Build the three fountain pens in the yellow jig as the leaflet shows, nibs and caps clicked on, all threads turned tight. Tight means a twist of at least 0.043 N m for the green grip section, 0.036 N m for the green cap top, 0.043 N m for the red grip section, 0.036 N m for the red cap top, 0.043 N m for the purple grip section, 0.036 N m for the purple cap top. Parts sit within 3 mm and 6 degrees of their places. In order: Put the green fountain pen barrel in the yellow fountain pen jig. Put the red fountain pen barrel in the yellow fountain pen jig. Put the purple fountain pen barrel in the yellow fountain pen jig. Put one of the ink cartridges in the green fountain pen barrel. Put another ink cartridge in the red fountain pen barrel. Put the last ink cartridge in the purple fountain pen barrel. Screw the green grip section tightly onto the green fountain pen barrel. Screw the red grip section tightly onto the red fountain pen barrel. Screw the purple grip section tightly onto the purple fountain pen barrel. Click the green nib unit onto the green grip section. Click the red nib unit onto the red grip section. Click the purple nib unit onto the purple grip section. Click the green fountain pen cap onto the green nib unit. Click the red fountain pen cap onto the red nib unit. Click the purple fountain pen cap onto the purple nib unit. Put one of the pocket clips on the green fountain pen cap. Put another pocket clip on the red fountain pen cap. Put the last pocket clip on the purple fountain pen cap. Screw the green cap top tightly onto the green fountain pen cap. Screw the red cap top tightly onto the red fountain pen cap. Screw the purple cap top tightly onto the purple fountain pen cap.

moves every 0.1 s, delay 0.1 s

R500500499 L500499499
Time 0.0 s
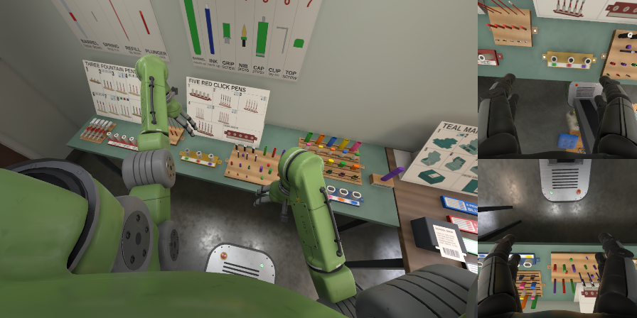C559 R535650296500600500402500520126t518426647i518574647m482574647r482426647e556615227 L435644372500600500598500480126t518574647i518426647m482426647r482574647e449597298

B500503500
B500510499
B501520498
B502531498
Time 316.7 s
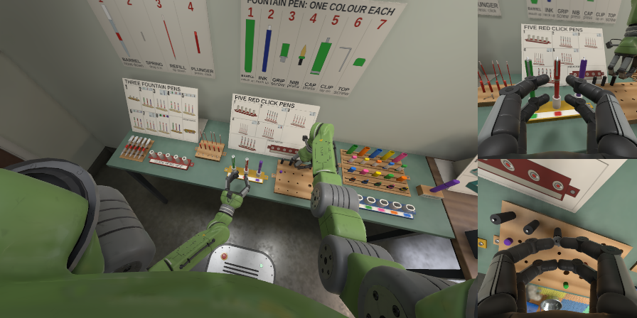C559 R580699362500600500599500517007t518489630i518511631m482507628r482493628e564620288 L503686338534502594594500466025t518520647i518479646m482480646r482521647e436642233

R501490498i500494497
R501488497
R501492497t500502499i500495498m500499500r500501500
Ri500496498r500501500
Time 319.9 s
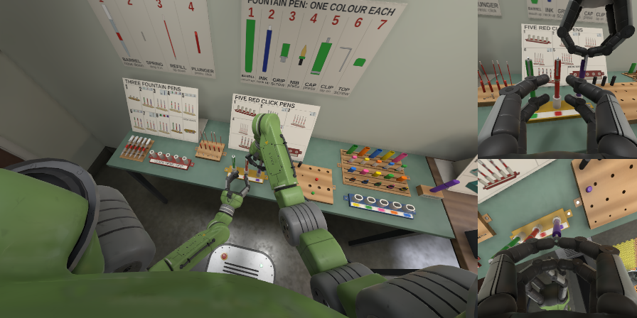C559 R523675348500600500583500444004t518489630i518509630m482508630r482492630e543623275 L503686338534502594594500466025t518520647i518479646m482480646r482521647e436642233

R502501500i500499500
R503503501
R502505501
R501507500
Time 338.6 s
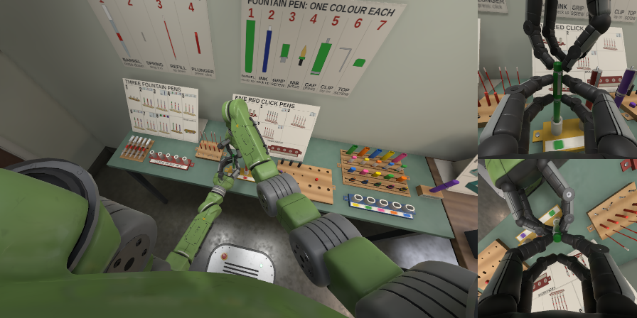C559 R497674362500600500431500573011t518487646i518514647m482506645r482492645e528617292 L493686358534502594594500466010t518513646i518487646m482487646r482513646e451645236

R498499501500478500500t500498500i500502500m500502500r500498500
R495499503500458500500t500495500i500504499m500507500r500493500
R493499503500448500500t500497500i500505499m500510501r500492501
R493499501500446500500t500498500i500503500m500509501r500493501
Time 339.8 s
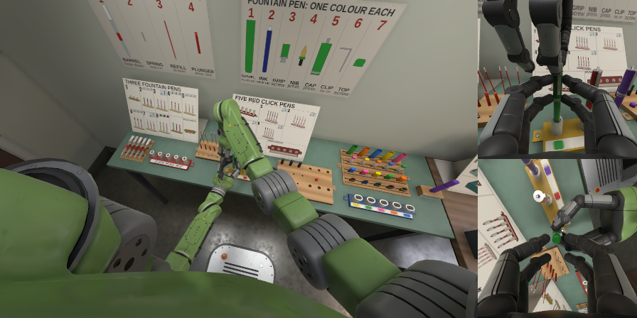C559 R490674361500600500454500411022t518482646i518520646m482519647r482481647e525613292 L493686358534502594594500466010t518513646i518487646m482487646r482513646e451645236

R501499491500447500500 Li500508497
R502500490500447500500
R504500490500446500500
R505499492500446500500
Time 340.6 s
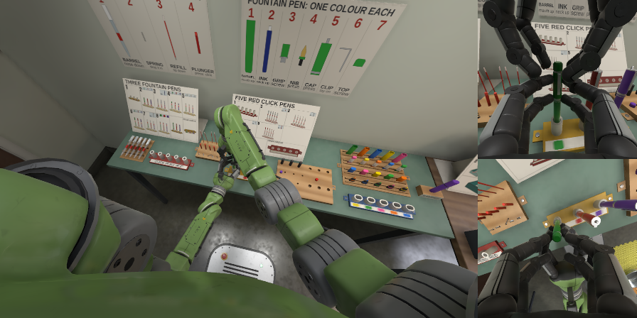C559 R492674355500600500594500465022t518482646i518520646m482519647r482481647e528615286 L493686358534502594594500466010t518513646i518487646m482487646r482513646e451645236

R509499498500446500500
R509499500500447500500
R509499502500446500500
R508499503500449500500
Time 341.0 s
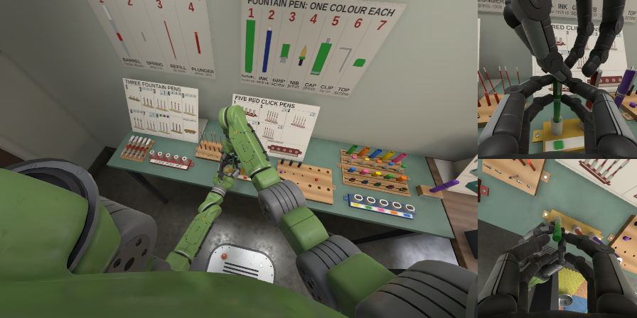C559 R496673355500600500590500543022t518482646i518520646m482519647r482481647e529613285 L493686358534502594594500466010t518513646i518487646m482487646r482513646e451645236

R505500502500467500500
R502500500500486500500
hold
hold
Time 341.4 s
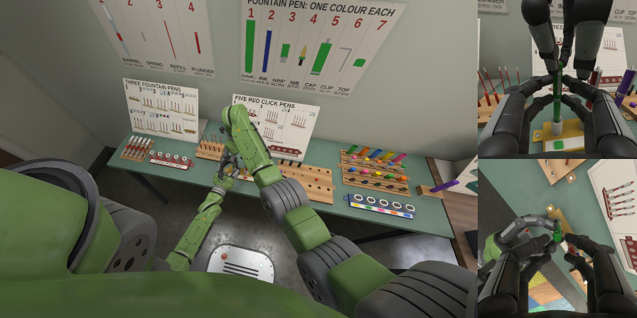C559 R497674356500600500566500575022t518482646i518520646m482519647r482481647e530612286 L493686358534502594594500466010t518513646i518487646m482487646r482513646e451645236

hold
hold
R500499500t500505500i500495500m500495500r500505500
hold
Rt500505500i500495500m500494500r500505500
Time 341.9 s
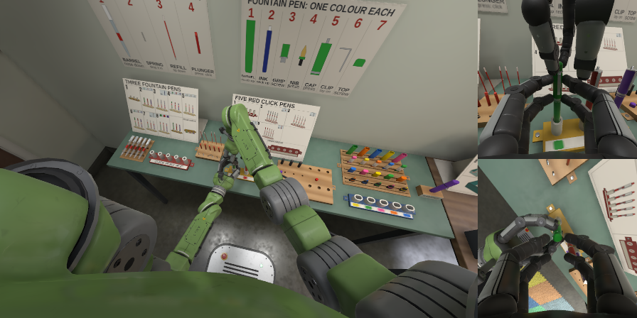C559 R497674356500600500566500575017t518484646i518517647m482517647r482483647e530612286 L493686358534502594594500466010t518513646i518487646m482487646r482513646e451645236

Rt500505500i500495500m500494500r500505500
Rt500501500i500495500r500504500
R500499499500504500500t500502499i500496498m500496498r500504498
R498499497500522500500t500506497i500490496m500492496r500508496
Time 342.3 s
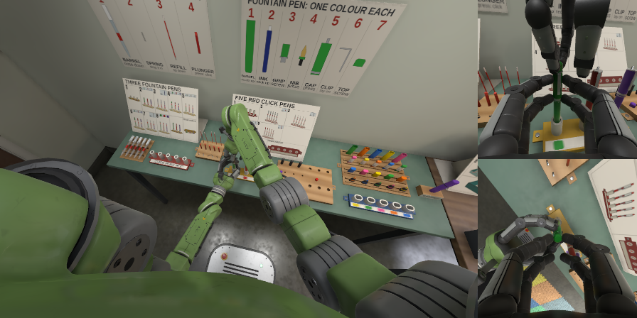C559 R497674356500600500566500575011t518487647i518514647m482511647r482488647e530612286 L493686358534502594594500466010t518513646i518487646m482487646r482513646e451645236

R495499495501542500500t500511495i500486494m500488494r500512494
R493499495501552500500
R493499496500554500500t500511496i500485494m500491496r500509497
R493499498500554500500
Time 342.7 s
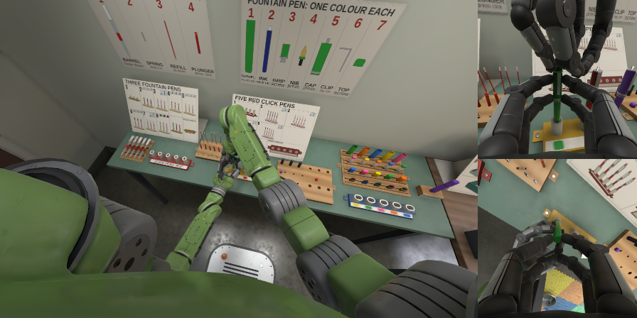C559 R495674355500600500594500533009t518488646i518513646m482506644r482494644e529614285 L493685358534502594594500466010t518513646i518487646m482487646r482513646e451645236

R492499500500554500500
R493499501500553500500i500486494r500508496
R494499503500554500500
R495499504500554500500
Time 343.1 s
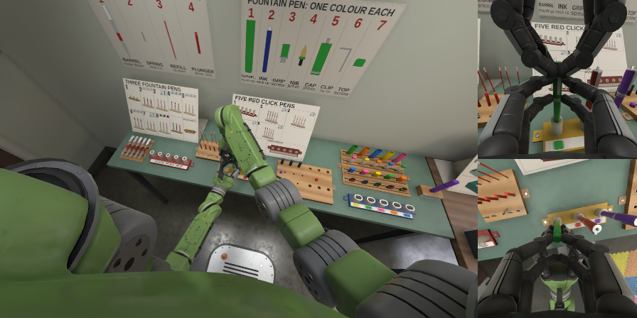C559 R491674355500600500585500447009t518488647i518513646m482506644r482494644e526615287 L493686358534502594594500466010t518513646i518487646m482487646r482513646e451645236

R496499505500554500500
R497499506501554500500
R499499507501554500500
R500499507500554500500
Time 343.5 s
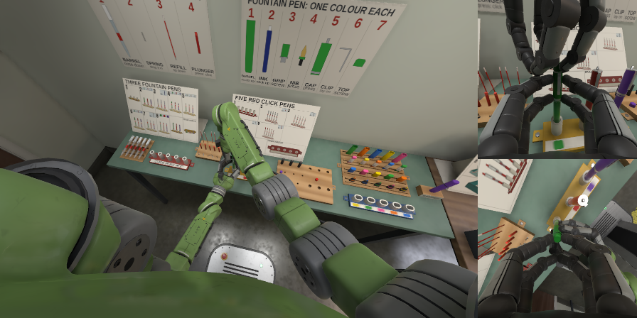C559 R489674358500600500521500402009t518488647i518513646m482506644r482494644e525614290 L493686358534502594594500466010t518513646i518487646m482487646r482513646e451645236

R502499507500554500500 Li499508498
R504499506500554500500 Lm499509496r499489495
R506499505501554500500
R507499504501554500500
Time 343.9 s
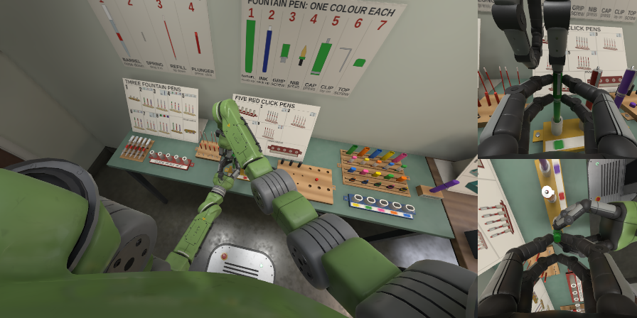C559 R490674362500600499445500417009t518488647i518513646m482506644r482494644e525613293 L493686358534502594594500466011t518513646i518487646m482487646r482513646e451645235

R508499503500554500500
R508499502500554500500
R508499501500554500500
R509499498500554501500
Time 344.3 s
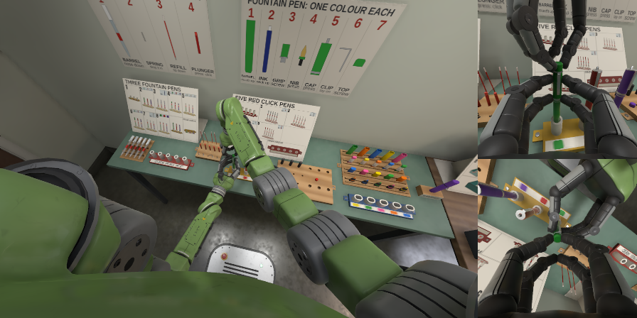C559 R493674364500600500404500472009t518488647i518513646m482506644r482494644e525613294 L493686358534502594594500466011t518513646i518486647m482487646r482512646e451645236

R509499497500553500500 Li499509496m499510496r499490496
R509499495500554500500
R507499494500551500500t500508497i500489496m500493497r500506497
R505499495500533500500t500503499i500496499m500498499r500502499
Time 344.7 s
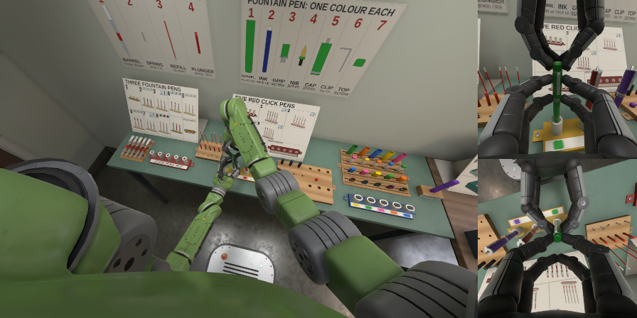C559 R496674363500600500413500549009t518488647i518513646m482506644r482494644e527616293 L493685358534502594594500466010t518513646i518486646m482487646r482512646e451645236

R502499497500513500500t500499500i500501500m500501500r500499500
R501499499t500499500m500501500r500499500
R500500499500497500500t500498500i500501500m500502500r500498500
R498499501500478500500t500498500i500502500m500502500r500498500
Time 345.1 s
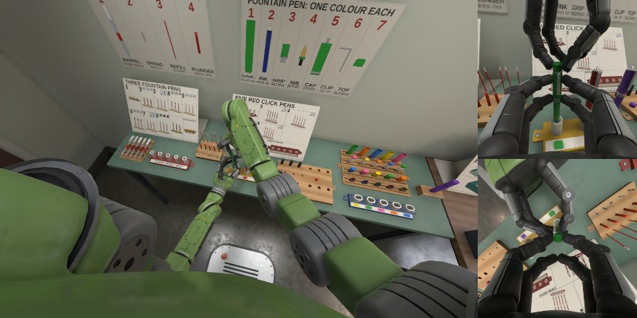C559 R497674362500600500431500573012t518487647i518515647m482507645r482492644e528617292 L493686358534502594594500466010t518513646i518486646m482487646r482513646e451645236

R495499503500457500500t500495500i500505500m500507501r500493501
R493499503500448500500i500505499m500509501r500492501
R493499501500446500500i500502500r500492502
R492498499501446501500m500505501
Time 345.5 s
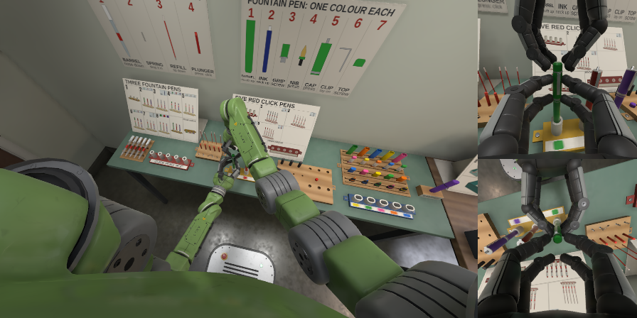C559 R495674363500600499402500521022t518482647i518520647m482515645r482485645e526614294 L493686358534502594594500466010t518513646i518486646m482487646r482513646e451645236

R492499497501446501500i500499500m500503501r500497501
R493500496500447500500
R494499495500446500500
R495498494500446500500r500499500
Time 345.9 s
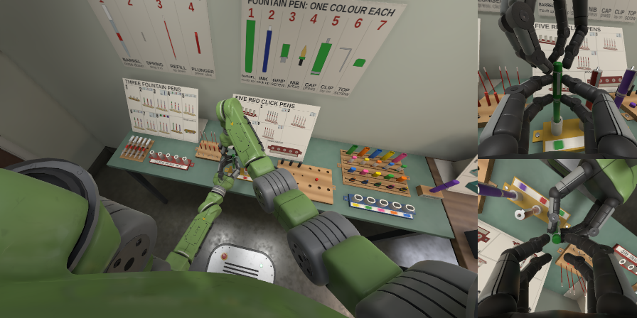C559 R491674363500600500417500444022t518482647i518519647m482518646r482482647e525613293 L493686358534502594594500466010t518513646i518486646m482487646r482512646e451645236

R496499492500446500500
R497499491500446500500m500501500
R498499490500446500500
R501500490500447500500
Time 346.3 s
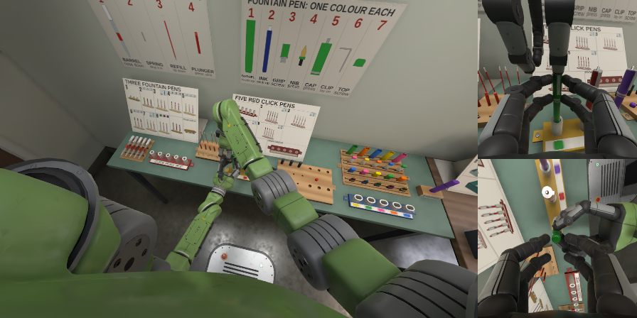C559 R489674360500600499483499402021t518482647i518519647m482519646r482481647e524613291 L493686358534502594594500466010t518513646i518486646m482487646r482513646e451645236

R502500491500447500500
R503499491500446500500
R505499492500446500500
R507499493500446500500
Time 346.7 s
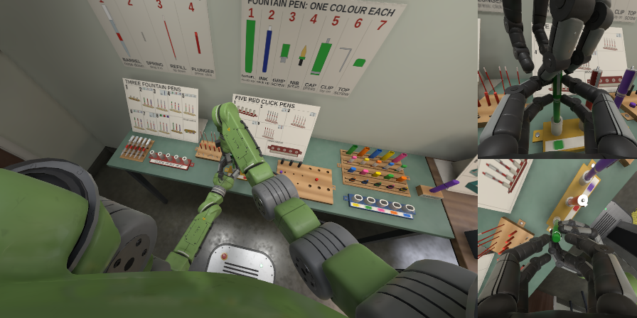C559 R490674357501600500550499413021t518482647i518519647m482519646r482481647e525614288 L493686358534502594594500466010t518513646i518486646m482487646r482512646e451645236

R508499494500447500500
R508499495500447500500
R509500497500446500500
R509500499500446500500 Lt500493497i499510497m499510497r499491497
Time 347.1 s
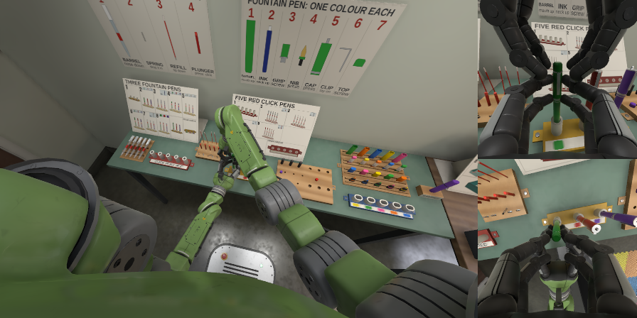C559 R493674355500600500599500484021t518482647i518519647m482519646r482481647e528615285 L493686358534502594594500466010t518513646i518486646m482487646r482512646e451645236

R509499500500446500500
R508499501500446500500
R507499503500450500500
R505499502500467500500
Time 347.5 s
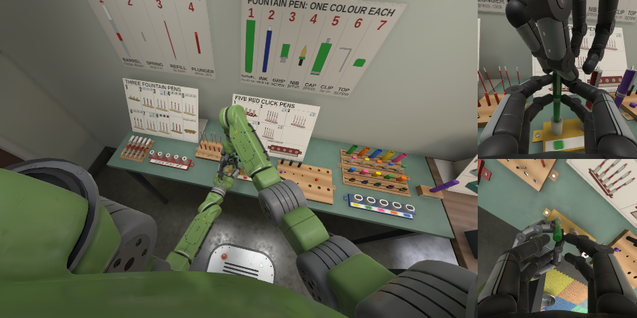C559 R496674355500600501586500551021t518482647i518519647m482519646r482481647e529613285 L493686358534502594594500466010t518513646i518486647m482487647r482513646e451645236

R503499500500485500500
hold
hold
hold
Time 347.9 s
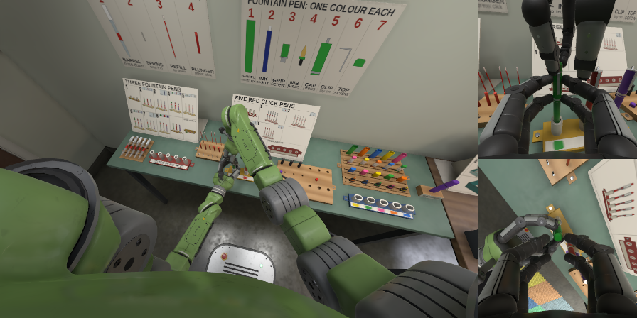C559 R497674356500600500566500575021t518482647i518519647m482519646r482481647e530612286 L493686358534502594594500466010t518513646i518486647m482487647r482513646e451645236

hold
hold
R500498499
Li499510495m499510495r499490496
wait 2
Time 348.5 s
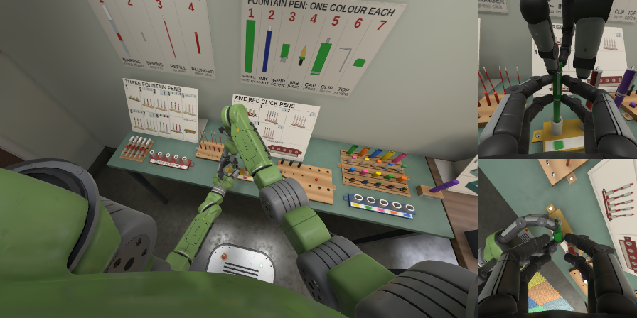C559 R497673356500600500566500575021t518482647i518519647m482519646r482481647e530612286 L493686358534502594594500466010t518513646i518487646m482487646r482513646e451645236

hold
Li499510496m499510496r499490496
R501500499t501506500i500495500m500495500r500505500
R501500500
R501500501t500506500i500495500r500505500
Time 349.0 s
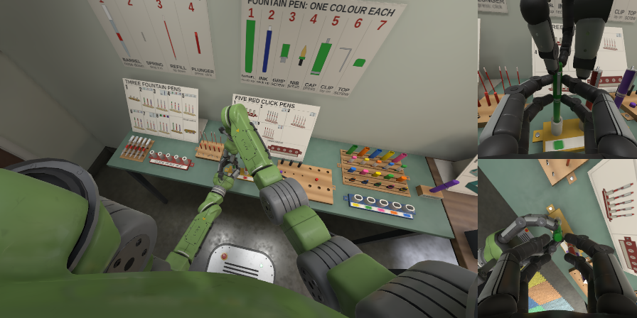C559 R497674356500600500566500575016t518485647i518517647m482517646r482483647e530612286 L493686358534502594594500466010t518513646i518487646m482487646r482513646e451645236

Rt500504500i500495500m500495500r500505500 Li499510497m499509497r499490497
Rt500501499i500495500m500495500r500505500
Rt500504498i500496498m500498499r500503499
R499499497500512500500t500508497i500491496m500494497r500507497 Li499510496m499510496r499491496
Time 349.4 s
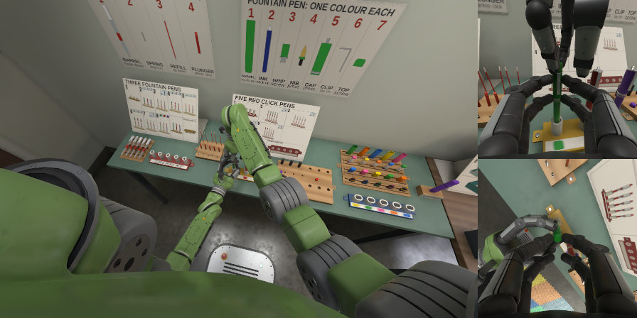C559 R497674357500600500566500575011t518487647i518514647m482512647r482488647e529612286 L493686358534502594594500466010t518513646i518486646m482487646r482513646e451645236

R496499495500533500500t500512495i500486493m500489494r500511494
R494499495500548500500t500512495i500485493r500511495
R493499496500553500500t500512495i500484493m500492496
R492499498500554500500m500493497
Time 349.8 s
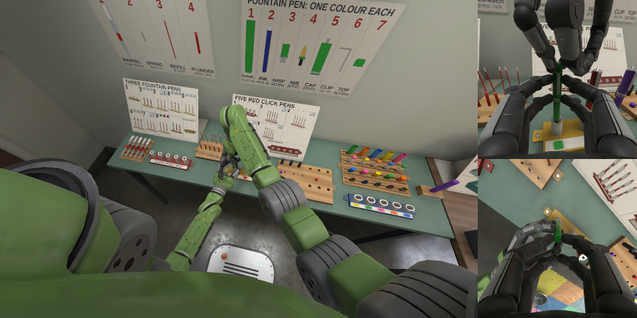C559 R496674355500600500591500542009t518488647i518513646m482507643r482494644e529613286 L493685358534502594594500466010t518513646i518487646m482487646r482513646e451645236

R492499499501555500500
R493499500501554500500
R493499502500554501500
R494499504500554501500
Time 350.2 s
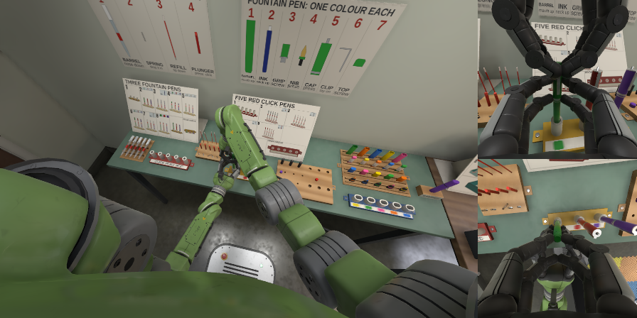C559 R492674355500600500593500464009t518488647i518513646m482507643r482495644e527615286 L493686358534502594594500466010t518513646i518487646m482487646r482513646e451645236

R495500505500554500500
R497499505500554500500
R498499506500554500500
R500499507500554500500
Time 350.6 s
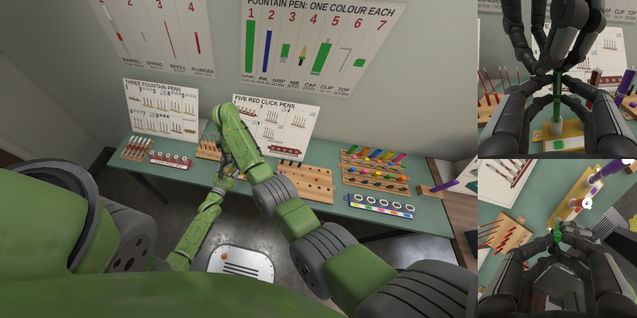C559 R490674358500600500540500408009t518488647i518513646m482507643r482495644e525614289 L493686358534502594594500466010t518513646i518487646m482487646r482513646e451645236

R502499507501554500500
R503499506501554500500
R505499506500554500500
R506499505500554500500
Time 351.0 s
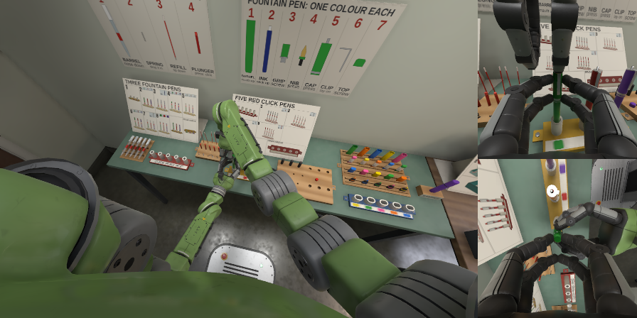C559 R490674361500600500462500408009t518488647i518513646m482507643r482495644e524613292 L493686358534502594594500466010t518513646i518487646m482487646r482513646e451645236

R507499504500554500500
R508499502500554500500 Li499510496m499509497r499491497
R508499501500554500500
R509499499500554500500 Li499509496m499509496r499491496
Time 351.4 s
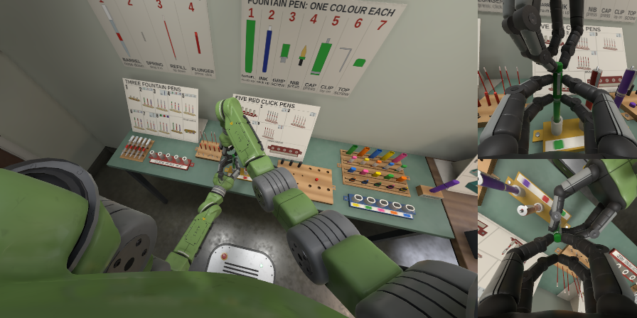C559 R493674364500600500404500472009t518488647i518513646m482507643r482495644e526613294 L493686357534502594594500466010t518513646i518487646m482487646r482513646e451645235

R509499497500554500500 Li499509496m499510496r499490496
R509500496500554500500 Li499510496m499509496r499491496
R508499494500554500500 Li499510496m499509497r499491497
R506499495500542500500t500506498i500492498m500496499r500504499
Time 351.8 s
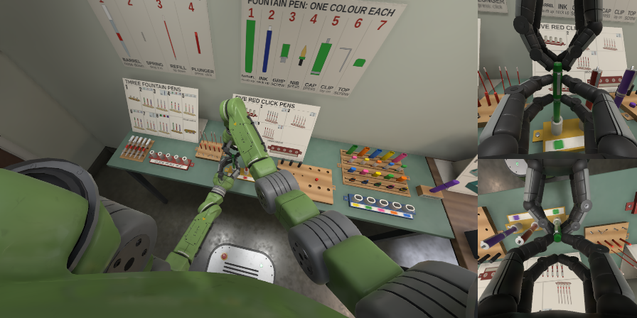C559 R496674363500600500413500550008t518489647i518513646m482507643r482495644e528616292 L493686358534502594594500466010t518513646i518487646m482487646r482513646e451645236

R503499497500522500500t500499500i500499500m500499500r500501500 Li499510497m499509497r499491497
R502499498500507500500i500501500m500501500r500499500 Li499510496m499510496r499491496
Rt500499500i500501500m500502500r500498500 Li499510496m499510496r499491496
R499500500500488500500t500498499i500502499m500502499r500498499 Li499510496m499510496r499491496
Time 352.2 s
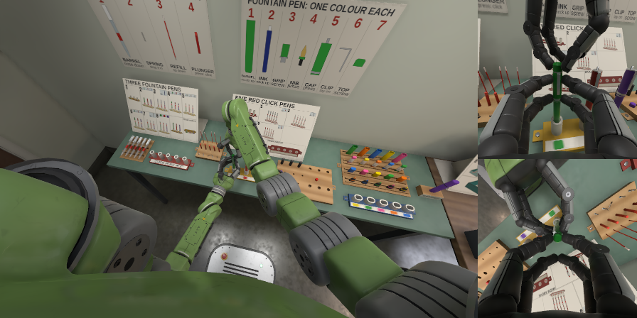C559 R497674362500600500432500573012t518487647i518515647m482508644r482493644e528617292 L493686358534502594594500466010t518513646i518487646m482487646r482513646e451645236

R496499502500467500500t500497500i500502500m500503500r500497500 Li499510496m499510496r499491497
R494499503501452500500t500495500i500505499m500506501r500492501 Li499510496m499510496r499491497
R493499502501446500500t500496500i500503500m500507502r500491502 Li499510496m499510496r499491497
R492499500500446500500m500507502r500492502 Li499510496m499509496r499490496
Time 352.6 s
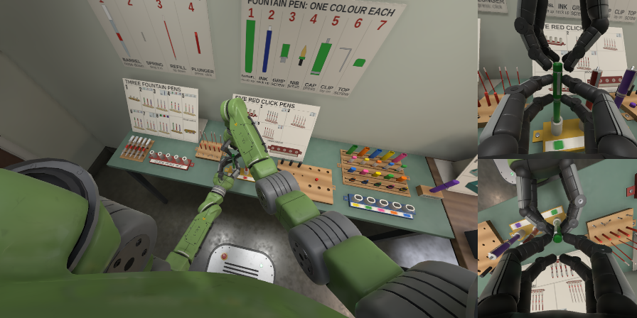C559 R496674363500600500408500539018t518484647i518518647m482511644r482490644e527615293 L493686358534502594594500466010t518513646i518487646m482487646r482513646e451645236

R492498498500446500500m500505502 Li499510496m499509496r499490496
R493499497500446500500 Li499510496m499509496r499490496
R494500495500447500500 Li499510496m499509497r499491497
R494499494500447500500r500499500 Li499510496m499509497r499491497
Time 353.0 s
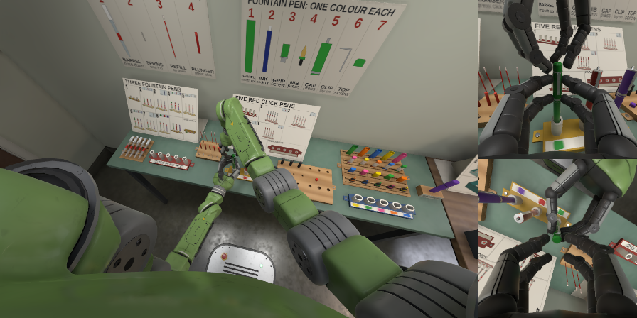C559 R492674363500600500412500452022t518481647i518519647m482518646r482482646e525613293 L493686358534502594594500466010t518513646i518487646m482487646r482513646e451645236

R495499493500446500500 Li499510496m499509497r499491497
R496499492500446500500 Li499510496m499510496r499491496
R498499491500446500500 Li499510496m499510496r499491496
R500499490500446500500 Li499510496m499510496r499491496
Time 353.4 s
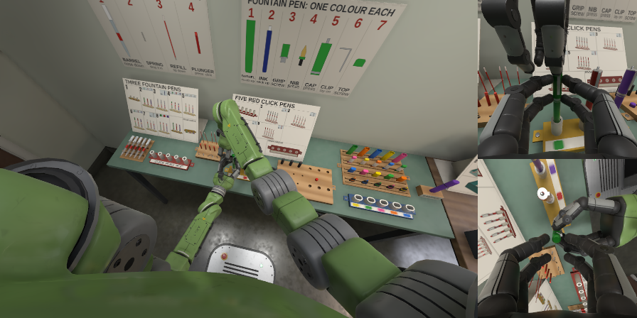C559 R489674360500600500472500404022t518481647i518519647m482518646r482481646e524614291 L493686358534502594594500466010t518513646i518487646m482487646r482513646e451645236

R501499490500447500500m500501500 Lt501493497i499510496m499510497r499491497
R503500491500447500500 Li499510496m499509496r499491497
R504500491500446500500 Li499510496m499510496r499491497
R506499492500446500500 Li499510496m499509496r499490496
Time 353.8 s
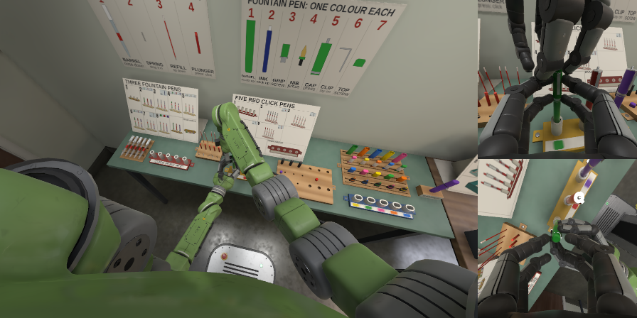C559 R490674357500600500549500413022t518481647i518519647m482519647r482481646e526615288 L493686358534502594594500466010t519513646i518487646m482487646r482513646e451645236

R507499493500446500500 Li499510496m499509497r499490497
R508499495500447500500 Li499510496m499509497r499490497
R509500496499446500500 Li499510496m499509497r499490497
R509499498499446500500 Li499510496m499509496r499490496
